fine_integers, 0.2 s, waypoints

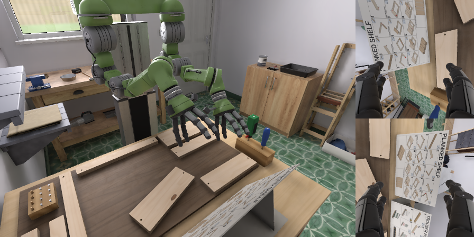R 653 -96 332, 63 11 -77, 76 13 64, 126, tips 18 -74 147, 18 74 147, -18 74 147, -18 -74 147. L 651 97 257, 63 -11 -77, -75 14 -64, 126, tips 18 74 147, 18 -74 147, -18 -74 147, -18 74 147. Base. Camera 1021 -424 700, -70 49 -52, 57 82 -1
65275,-9609,33174,16721,19935,7247,12610,1842,-7391,14664,1842,7374,14670,-1842,7373,14670,-1842,-7375,14669,65094,9672,25697,-16674,19925,-7220,12610,1842,7399,14658,1842,-7401,14657,-1842,-7402,14657,-1842,7406,14655,0,0,0

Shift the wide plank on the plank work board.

64680,-10257,31170,16779,20248,6882,11211,1842,-6291,15064,1842,5774,15170,-1842,5773,15170,-1842,-5775,15169,65086,9659,25696,-16672,19924,-7218,12610,1842,7401,14657,1842,-7409,14653,-1842,-7409,14653,-1842,7409,14653,5,6,1
